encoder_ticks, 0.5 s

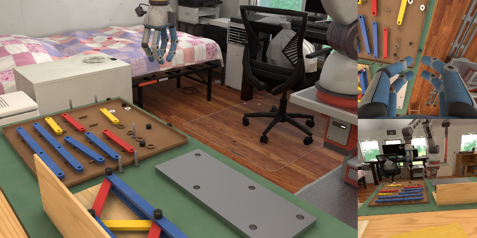R joints 34 29 93 -1 59 132, 777 -329 232, -1 -1 -100, -97 -24 1, 16, tips 18 -16 147, 18 16 147, -18 16 147, -18 -16 147. Torso joints 361. Base. Camera 1381 513 508, -57 -71 -42, -78 62 1
2439,2373,3101,2040,2718,3549,16,18,-16,147,18,16,147,-18,16,147,-18,-16,147,361,0,0,2048

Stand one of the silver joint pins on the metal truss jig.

2377,2503,2917,2042,2774,3402,17,18,-16,147,18,17,147,-18,17,147,-18,-16,147,361,0,0,2048
